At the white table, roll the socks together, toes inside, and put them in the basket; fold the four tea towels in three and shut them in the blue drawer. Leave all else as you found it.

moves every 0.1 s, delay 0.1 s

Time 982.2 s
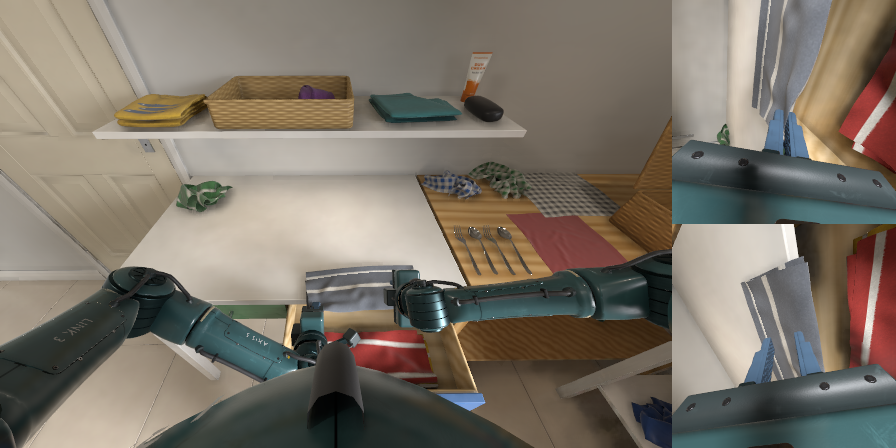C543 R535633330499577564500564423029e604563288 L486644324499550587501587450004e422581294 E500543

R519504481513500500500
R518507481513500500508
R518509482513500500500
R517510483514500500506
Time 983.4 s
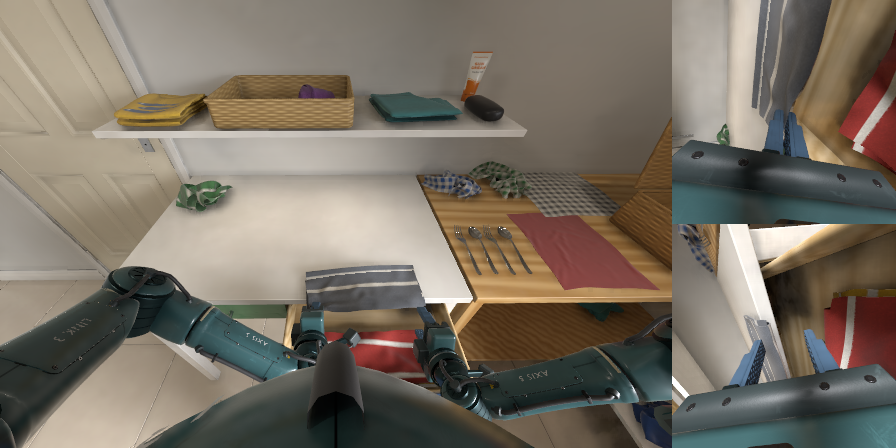C543 R550646318499550587500587450054e611574273 L486644324499550587501587450004e422581294 E500543

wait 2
R500499501
R500499504
R500499508
R500498511
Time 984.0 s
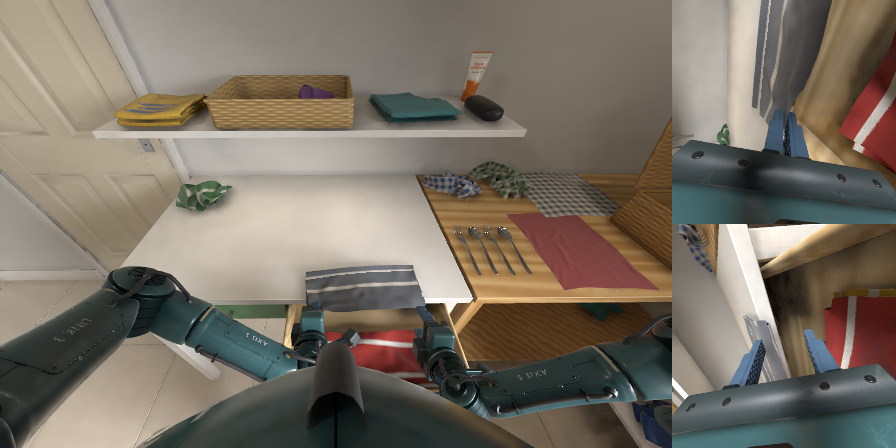C543 R550646319499550586500586450054e611574273 L486644324499550587501587450004e421581294 E500543

R500498513500499499500
R499497515
R500497515
R500498514
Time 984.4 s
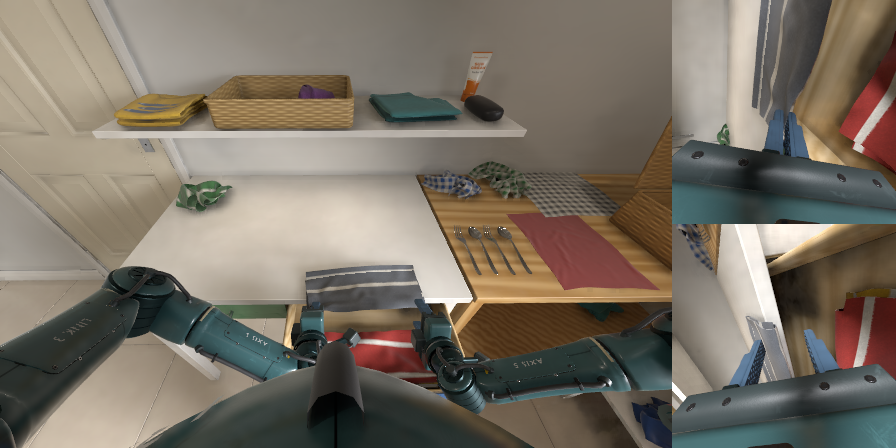C543 R550646324499550586501586450054e611573274 L486644324499550587501587450004e421581294 E500543

R500498514
R499498513
R499499509e497497506
R500499505
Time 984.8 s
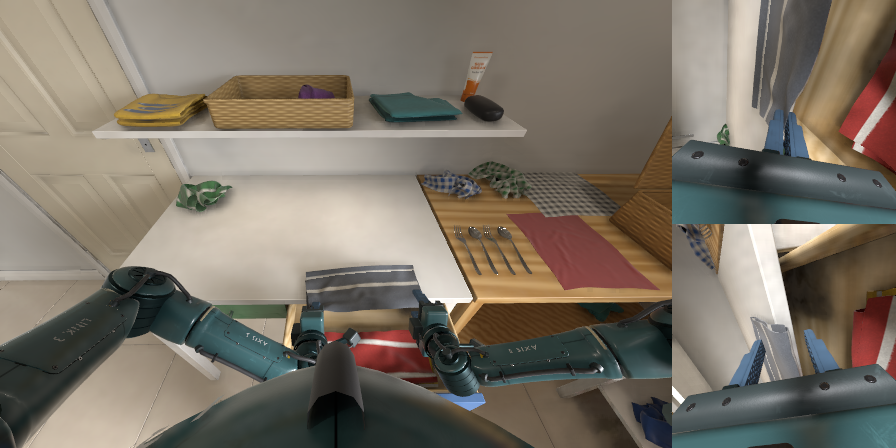C543 R550645330499550586501586450054e610572276 L486644324499550587501587450004e421581294 E500543

hold
hold
R500500500
hold
R500500500500500500493
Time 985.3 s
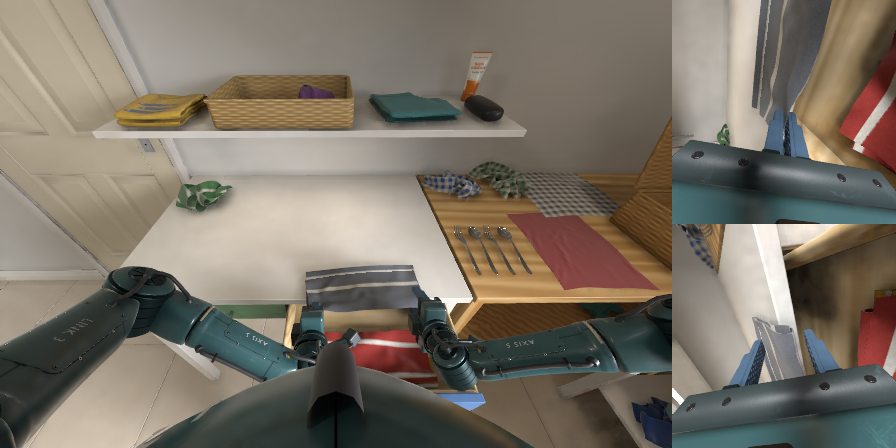C543 R550644331499550586501586450054e610571277 L486644324499550587501587450004e421581294 E500543

R500499499501500500500
R500497498501500500490
R500496497
R500495497500501500488
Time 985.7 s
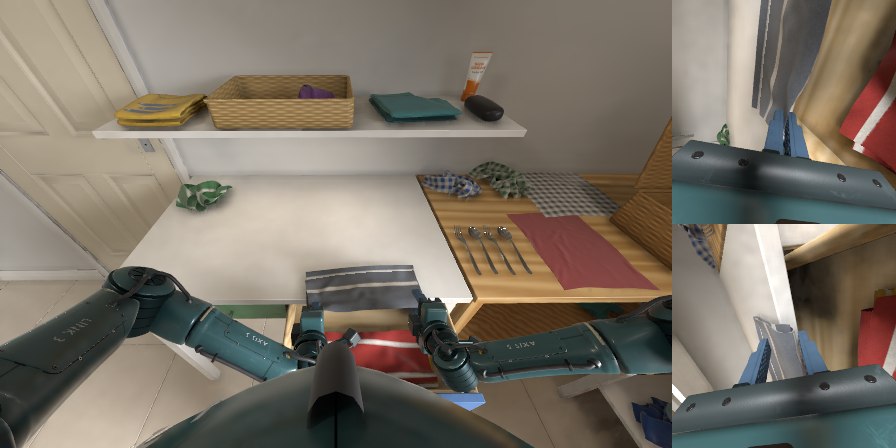C543 R550644331499550587501587450037e610571277 L486644324499550587501587450004e421581294 E500543

R500496497
R500497497500500500484
R500498497
R500500497500500500483
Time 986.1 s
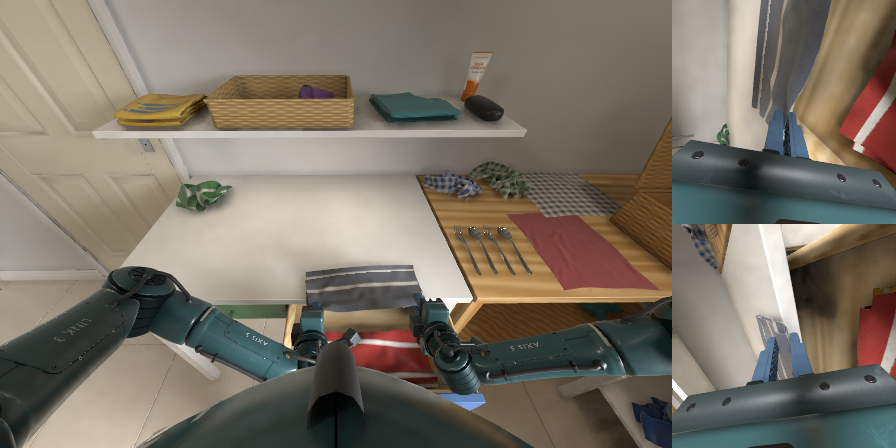C543 R550642329499550587501587450013e611571276 L486644324499550587501587450004e422581294 E500543

R500502497
R500504497
hold
hold
